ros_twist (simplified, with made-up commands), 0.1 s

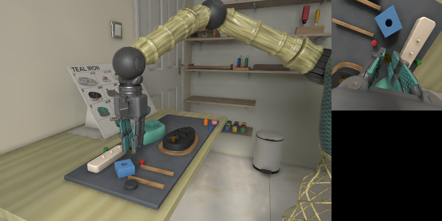R 862 6 57, 0 0 -100, 88 -47 0, 19. Camera 830 582 306, -11 -96 -25, -99 12 0

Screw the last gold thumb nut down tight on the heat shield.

twist: {linear: {x: -0.147, y: -0.101, z: 0.060}, angular: {x: -0.01, y: 0.08, z: 1.01}}
gripper: {position: 0.014}
